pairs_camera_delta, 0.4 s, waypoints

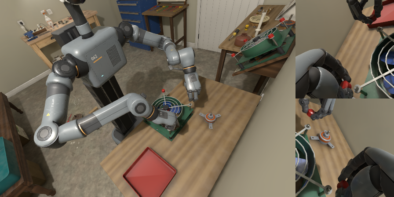R 103 134 655, 20 67 72, 98 -8 -19, 10, tips 17 32 123, 25 60 125, 6 59 124, -14 43 56. L 234 -8 744, 21 66 72, -16 -70 70, 10, tips 17 -36 123, 25 -62 124, 6 -62 124, -14 -43 56. Base. Camera 731, -20 -66 -72

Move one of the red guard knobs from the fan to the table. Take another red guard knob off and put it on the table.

R: position x=+28 y=+77 z=-28 rotation rx=+1.4 ry=+4.9 rz=+4.8 grip=-10 thumb thumb_x=+2 thumb_y=+9 thumb_z=-3 index index_x=-1 index_y=-8 index_z=-2 middle middle_x=+0 middle_y=-4 middle_z=-1 ring ring_x=+0 ring_y=+0 ring_z=+0 | L: position x=+19 y=-13 z=+31 rotation rx=-1.8 ry=-5.9 rz=-6.4 grip=-10 thumb thumb_x=+2 thumb_y=-8 thumb_z=-2 index index_x=+0 index_y=+6 index_z=-2 middle middle_x=+0 middle_y=+5 middle_z=-2 ring ring_x=+0 ring_y=+0 ring_z=+0 | base forward=+0 left=+0 turn_left=+0.0
